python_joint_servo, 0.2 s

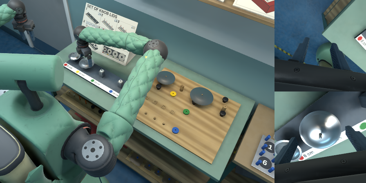R joints 100 -5 -102 92 99 -77 115, 599 339 84, 0 0 -100, -34 -94 0, 108. L joints 106 105 -92 123 94 -104 48, 451 659 199, 0 0 -100, 48 -87 0, 48. Torso joints 590. Base. Camera -149 -532 1124, 54 34 -77, 57 -82 4
right.servo_j([1.745, -0.090, -1.779, 1.608, 1.731, -1.339, 2.012])
right.gripper.move(0.108)
left.servo_j([1.856, 1.825, -1.600, 2.151, 1.641, -1.813, 0.840])
left.gripper.move(0.048)
torso.move(0.590)
base.move(0.000, 0.000, 0.000)

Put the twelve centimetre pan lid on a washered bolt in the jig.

right.servo_j([1.769, -0.059, -1.760, 1.635, 1.749, -1.346, 1.980])
left.servo_j([1.858, 1.789, -1.588, 2.176, 1.677, -1.815, 0.933])
